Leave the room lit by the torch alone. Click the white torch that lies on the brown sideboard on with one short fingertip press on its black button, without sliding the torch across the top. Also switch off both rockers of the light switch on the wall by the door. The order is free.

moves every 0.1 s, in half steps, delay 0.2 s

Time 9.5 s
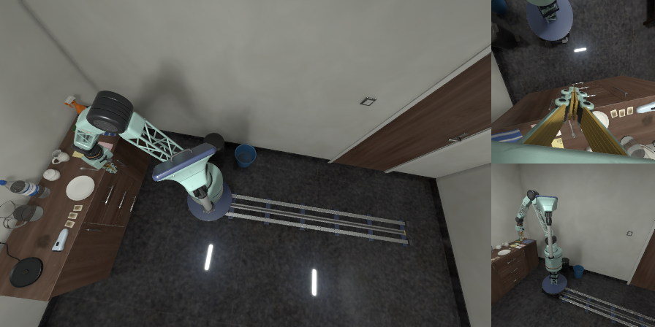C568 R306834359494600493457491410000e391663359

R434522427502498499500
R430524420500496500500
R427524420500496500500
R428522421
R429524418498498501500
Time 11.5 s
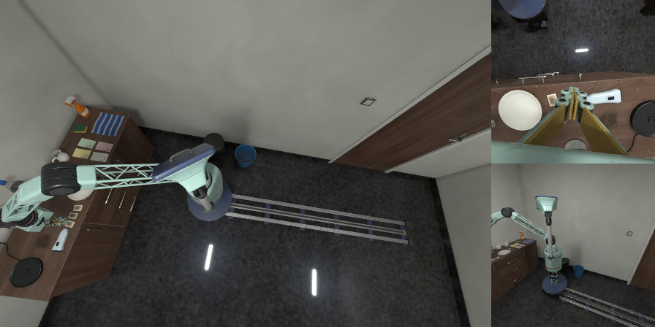C568 R232865276501600501465501406000e327716311

R433552428
R436552428
R440550435
R445546441
R456540453
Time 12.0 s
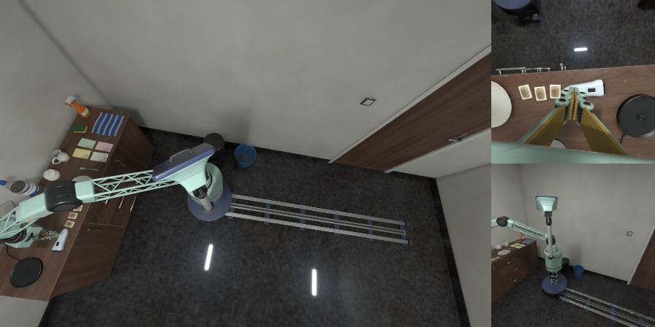C568 R214880255502600501466502406000e312750296

R466532463498498504500
R474522474
R482516481
R487508489
R493506493
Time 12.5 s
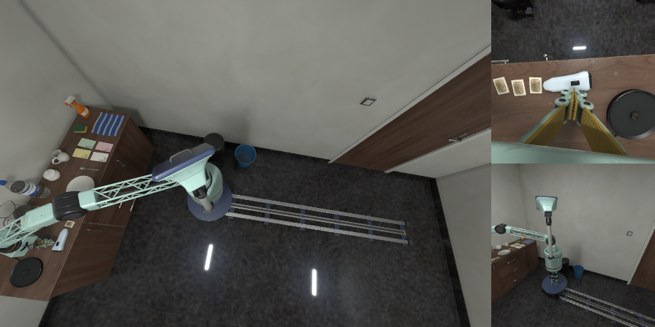C568 R205887245501600501467501406000e307769290

hold
hold
hold
hold
R516502498
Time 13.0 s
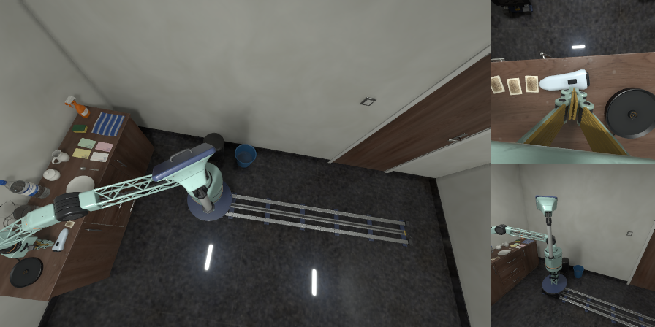C568 R204888244500600500467500406000e307769290

R530508498
R529514499
R514522499
R504522499
R500520500
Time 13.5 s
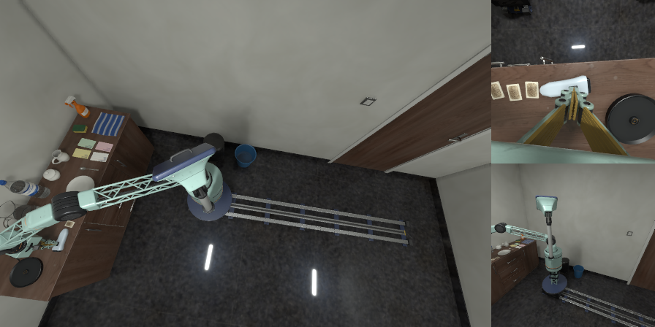C568 R209891244500600500467500406000e310763290

R500516500
hold
R500492500
R501468502499502498500
R505444506494510499500
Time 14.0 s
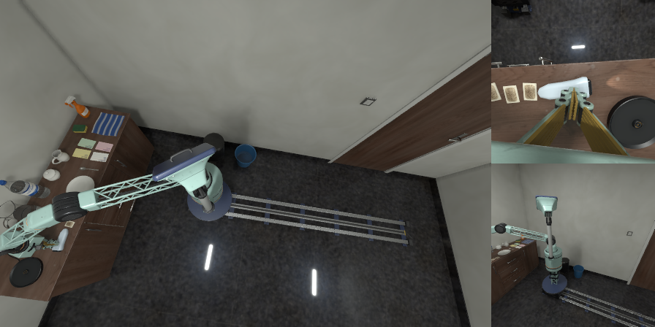C568 R210893244500600500467500406000e309765290

R509430513490520500500
R519420526488528497500
R527414537485532496500
R534414547484532495500
R540416552483532493500
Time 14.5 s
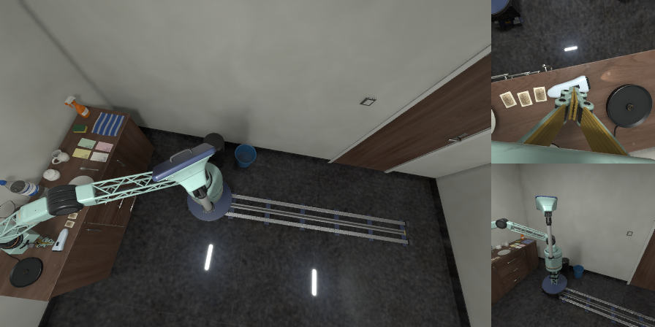C568 R213874249499600491448492415000e314744298

R544422557483532493500
R549424561485532493500
R553428566487532492500
R554432567487532492500
R555436569485530493500
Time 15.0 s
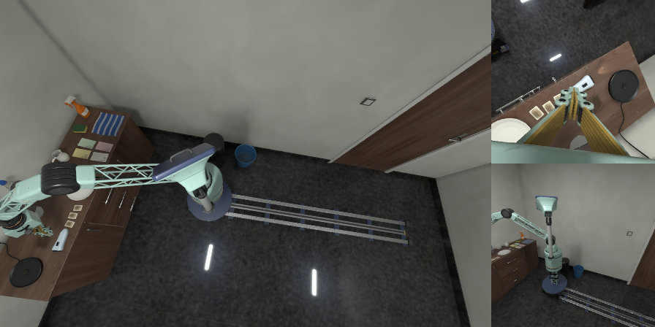C568 R226853264497597476425482437000e328714316

R558436569487530492500
R559440568487530492500
R560442570487530492500
R560444573487530492500
R559444571487530492500
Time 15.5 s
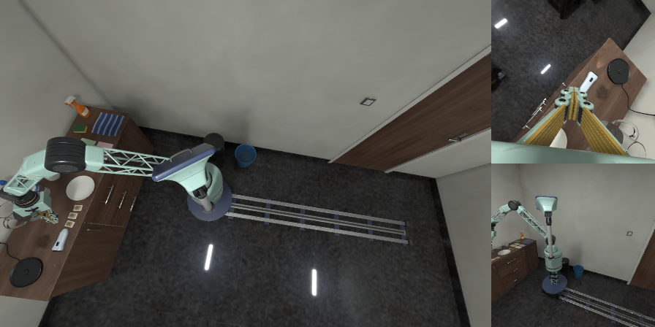C568 R242836283490593465409477465000e346691333

R559446571487530492500
R558446574488530494500
R558446574488530494500
R558446574488530494500
R557448575488530494500
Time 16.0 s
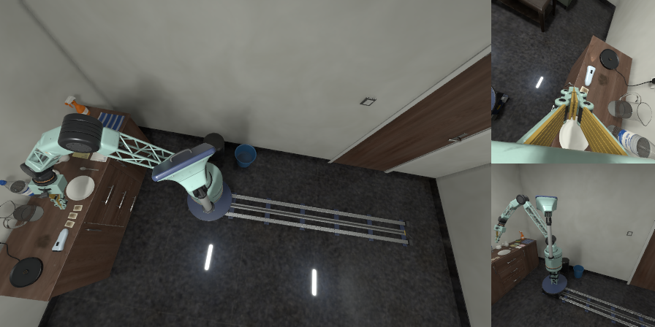C568 R257822301482588457403477494000e363677345

R557448572488530494500
R553452566488528494500
R546456560489524495500
R536466550492520496500
R531474539495514496500
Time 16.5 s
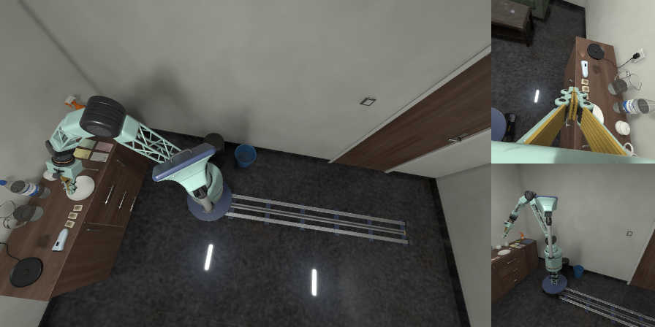C568 R273807322470582452406481528000e390663358

R522482526496510495500
R513488518498506497500
R505496506
R501498502
hold
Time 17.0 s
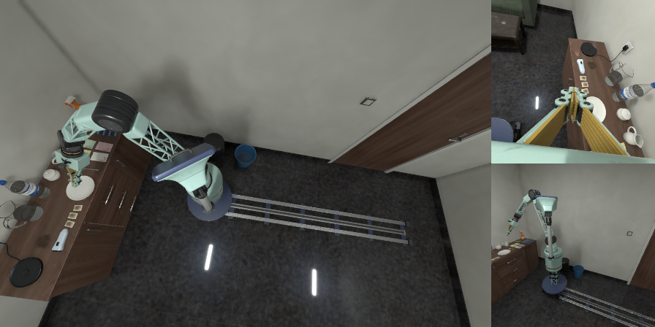C568 R279803329466581452409484537000e398660360

hold
hold
B499500497
B497501493
B496502488
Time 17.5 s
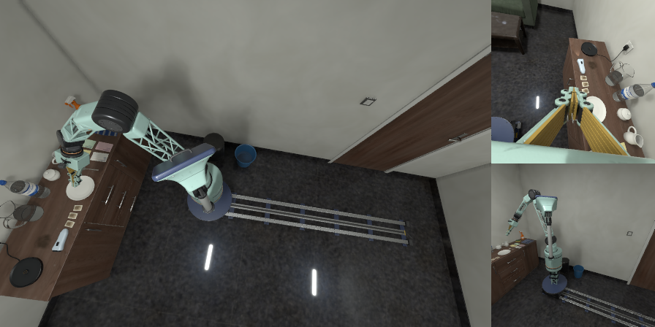C568 R279803330467581452408484537000e399660360

B495501483
B493501478
B491503473
B489503469
B487503465
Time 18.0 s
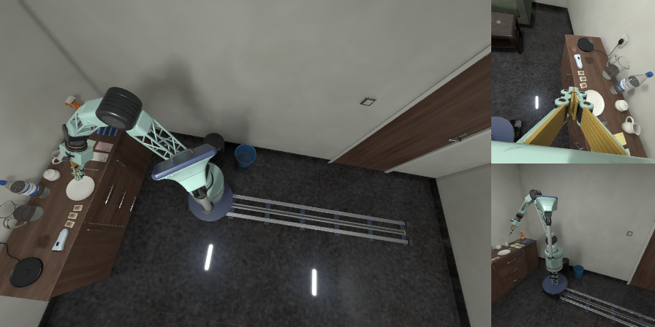C568 R281802342464581454411485543000e402660364

B485503460
B482503455
B479503451
B476502447
B473502444
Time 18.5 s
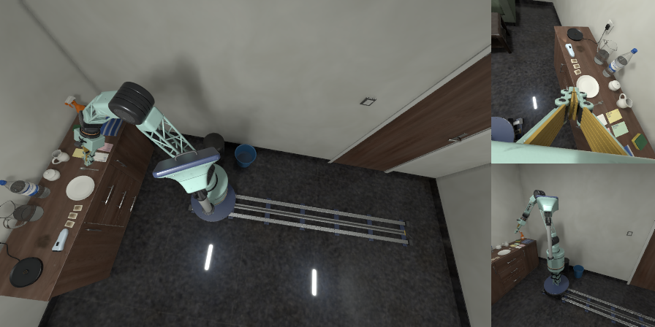C568 R290803370457581460419485557000e414660372

B469501440
B466499436
B463497433
B459495430
B456493428
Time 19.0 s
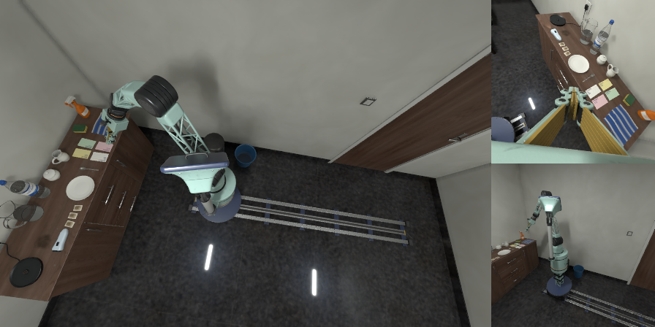C568 R312802405449581470433485573000e431660380

B454489425
B452485422
B449483420
R500500497 B448479419
B448473418
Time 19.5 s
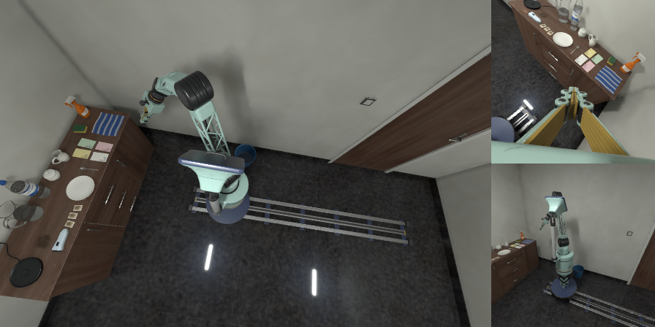C568 R366803452443581487459485590000e474660392

R500502503502502499500 B448469416
B448465415
B450462415
B453458415
B455455414
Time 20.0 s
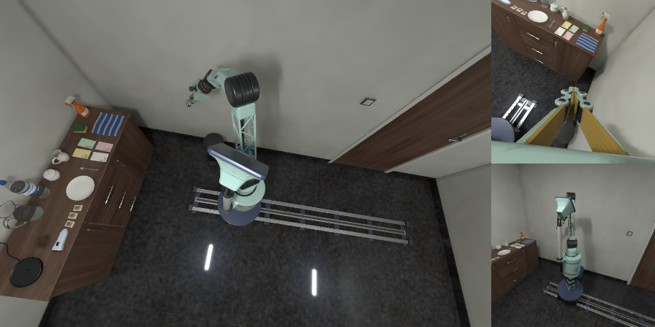C568 R440803489441581506490485598000e523660398

B458453414
B463450415
B467449416
B470448417
B474448418
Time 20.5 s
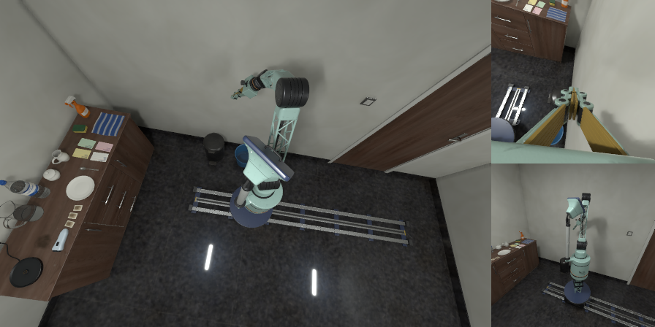C568 R527803511446581525522485596000e576660398

B479449420
B484451422
B487453424
B490456427
B494459430
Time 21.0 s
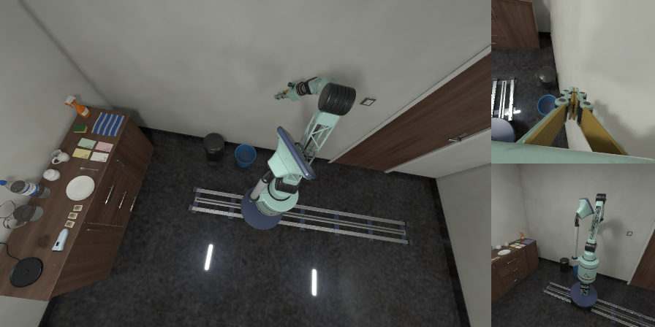C568 R611803514456581540550485585000e624660392

B497461432
B499464435
B500468439
B501471442
R497500500 B503475446
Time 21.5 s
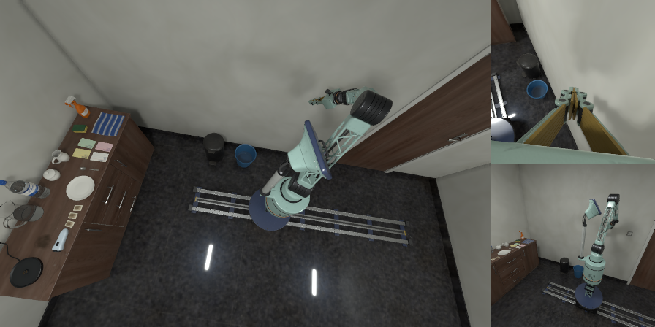C568 R677803506468581550570485570000e659660384

B504478450
B504481455
B504483459
B503486463
B503488467
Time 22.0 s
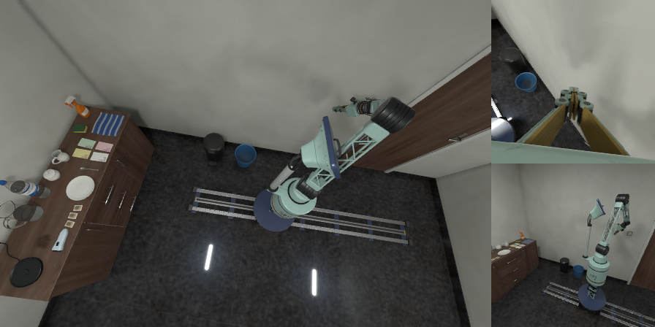C568 R720803492478581555582485556000e680660376

B504491472
B503492477
B502494482
B502496487
B501498492
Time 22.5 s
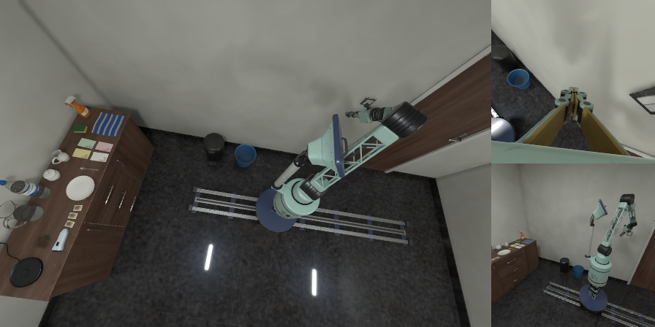C568 R742802483484581557587485547000e689660371

hold
hold
hold
hold
hold
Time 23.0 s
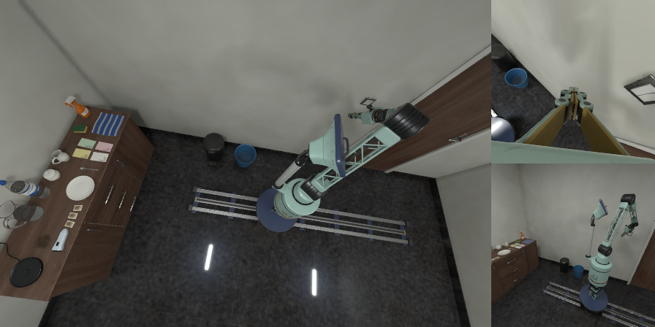C568 R744803482485581557588485546000e690660371

R518494504501506502520
R537488507504512505500
R558482512505518506500
R573476516506524508500
R581472520506528508500
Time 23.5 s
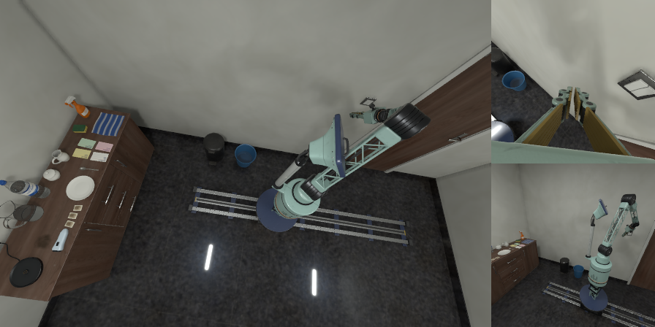C568 R752800483487580559592486538020e693661371

R585474522509532509500
R580474526509532509500
R573476529509532509500
R561480533509530506500
R547484530509528506500
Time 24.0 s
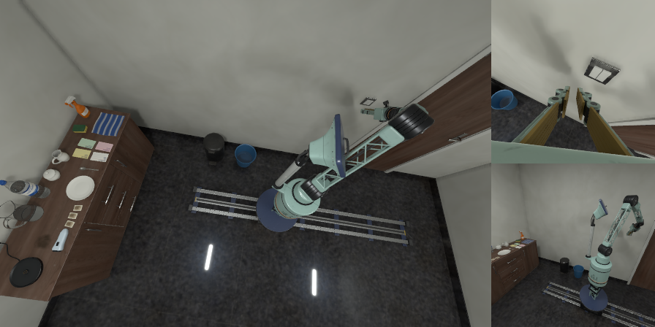C568 R774793490497575565599495511020e700663373

R533488528508524504500
R520494528505518504500
R510498530504512502500
R506500535
R505500534
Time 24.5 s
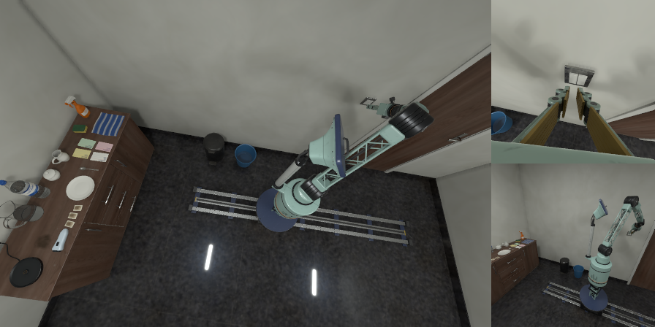C568 R782790498505572569600501492020e702665376

R503498528
R502498523
R502500520
R503500518
R502502516
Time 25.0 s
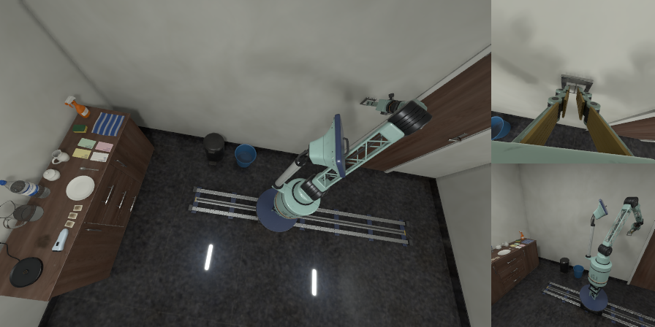C568 R783790505505572569600500492020e704667380

R499502496
R495502476
R493502456
R492498449
R494500457
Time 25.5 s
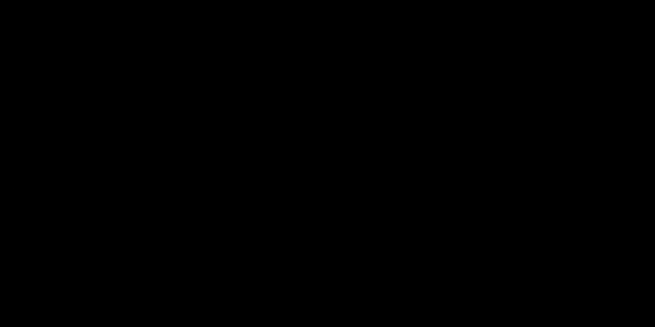C568 R782790501506572569600500491020e702665378

R497502472
R499502488
hold
hold
hold
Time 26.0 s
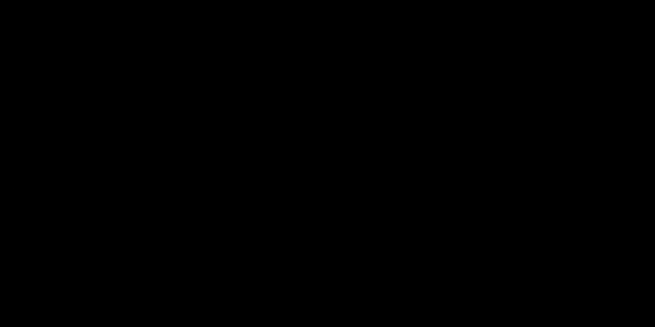C568 R781790495506572570600500491020e701664374

R496496478500500500540
R493492453500500500540
R490488431500500500540
R489490424500500500540
R490490428498498501540
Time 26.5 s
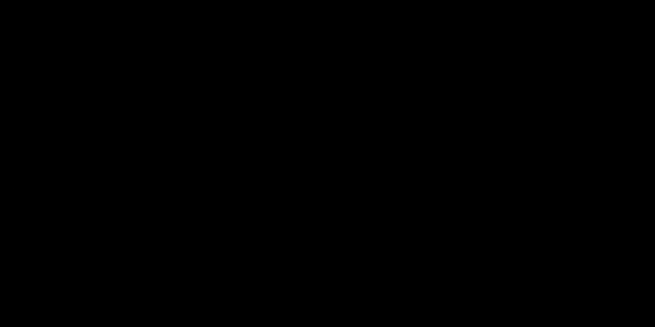C568 R780789486506571570600500491046e697661368

R489492441498498501540
R495496462497500500540
R494498472496500501540
R498498487497500502540
R500500497498498501540
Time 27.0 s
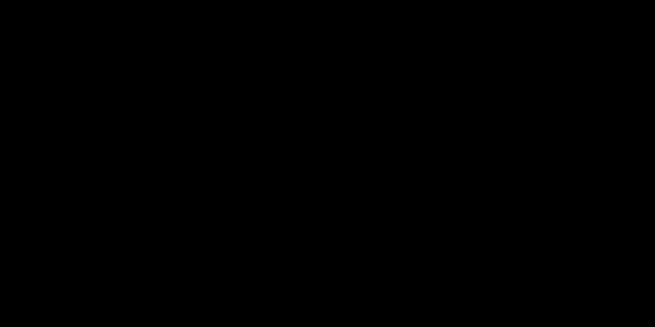C568 R778787471506571570600500491118e692658360

R500500500498498501540
R500500500500500500530
hold
hold
hold
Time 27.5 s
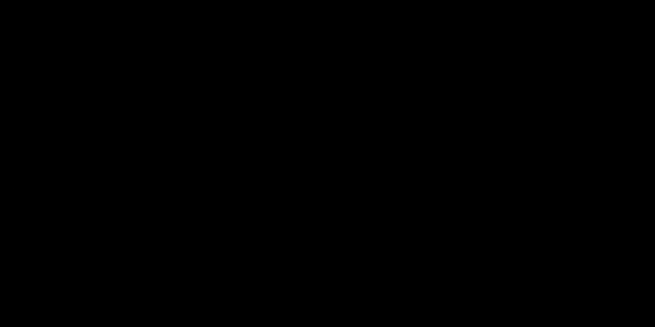C568 R778787471506572570600500492176e692658360

hold
hold
hold
hold
hold
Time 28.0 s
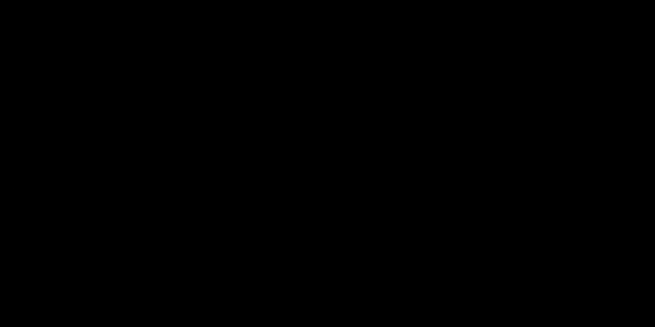C568 R778787471506572570600500492176e692658360

hold
hold
hold
hold
hold
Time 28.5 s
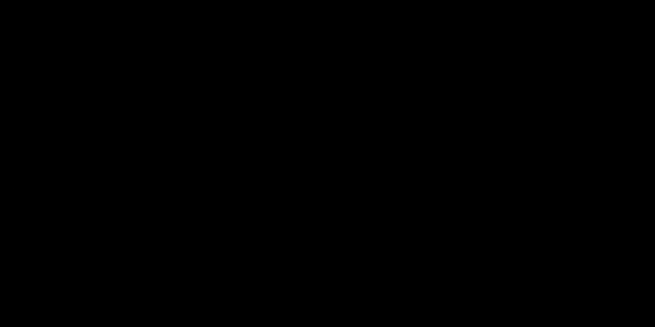C568 R778787471506572570600500492176e692658360

done
